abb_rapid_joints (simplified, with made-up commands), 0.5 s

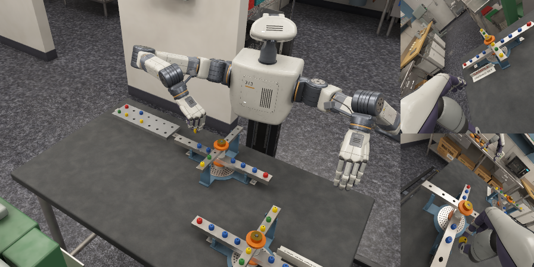R joints 116 56 -95 109 122 -65 -21, 469 -144 149, 0 1 -100, 27 96 1, 4, tips 15 32 124, 16 57 126, 6 45 64, -10 42 57, -22 41 52. L joints 96 64 -58 95 77 -95 27, 557 383 212, 0 0 -100, -100 0 0, 96, tips 15 12 123, 21 -106 124, 4 -106 125, -13 -107 122, -28 -104 102. Torso joints 545. Base. Camera 1465 308 971, -73 -32 -61, -41 91 2
T_ROB_R: MoveAbsJ [115.9,55.8,-94.7,109.0,122.5,-65.5,-21.5], v10, fine, tool0;
T_ROB_R: g_MoveTo 3.7;
T_ROB_R: Set_thumb [15.3,32.2,124.4];
T_ROB_R: Set_index [15.8,57.2,126.0];
T_ROB_R: Set_middle [6.4,44.7,63.8];
T_ROB_R: Set_ring [-10.3,42.5,57.0];
T_ROB_R: Set_little [-21.7,41.3,51.9];
T_ROB_L: MoveAbsJ [96.3,64.3,-58.3,95.1,77.5,-94.6,26.7], v10, fine, tool0;
T_ROB_L: g_MoveTo 96.0;
T_ROB_L: Set_thumb [15.1,12.0,123.1];
T_ROB_L: Set_index [21.1,-105.7,124.2];
T_ROB_L: Set_middle [4.0,-106.2,125.3];
T_ROB_L: Set_ring [-12.5,-106.9,121.5];
T_ROB_L: Set_little [-28.1,-104.4,102.2];
Set_torso [545.2];
Set_base [0.0,0.0,0.0];

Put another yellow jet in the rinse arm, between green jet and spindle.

T_ROB_R: MoveAbsJ [112.7,37.5,-94.9,96.2,120.7,-60.9,-19.9], v300, fine, tool0;
T_ROB_R: g_MoveTo 0.0;
T_ROB_R: Set_thumb [15.7,42.0,122.5];
T_ROB_R: Set_index [16.9,48.1,122.9];
T_ROB_R: Set_middle [6.3,44.7,63.7];
T_ROB_R: Set_ring [-10.6,42.0,56.6];
T_ROB_R: Set_little [-21.1,40.5,52.2];
T_ROB_L: MoveAbsJ [96.2,64.3,-58.3,95.3,77.5,-94.6,26.9], v10, fine, tool0;
